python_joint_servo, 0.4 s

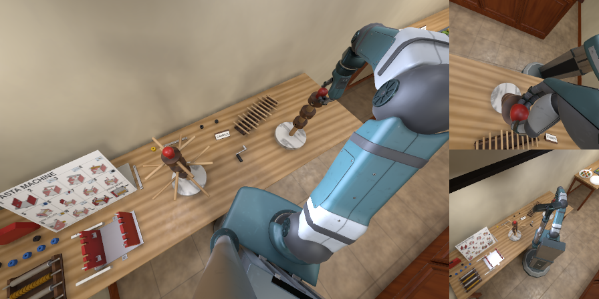R joints -4 31 80 69 158, 646 45 1235, 54 27 -80, -71 -36 -60, 33, tips 14 22 124, 24 69 125, 6 71 125. Torso joints 807. Base. Camera -6 201 1737, 38 19 -90, 45 -89 0
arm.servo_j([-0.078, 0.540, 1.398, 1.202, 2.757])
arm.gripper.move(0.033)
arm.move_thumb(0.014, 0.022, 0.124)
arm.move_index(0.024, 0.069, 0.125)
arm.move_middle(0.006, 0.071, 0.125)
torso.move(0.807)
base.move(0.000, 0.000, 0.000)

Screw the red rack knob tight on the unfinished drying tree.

arm.servo_j([-0.087, 0.546, 1.392, 1.203, 2.915])
arm.gripper.move(0.032)
arm.move_thumb(0.014, 0.021, 0.124)
arm.move_index(0.024, 0.070, 0.125)
arm.move_middle(0.006, 0.072, 0.125)
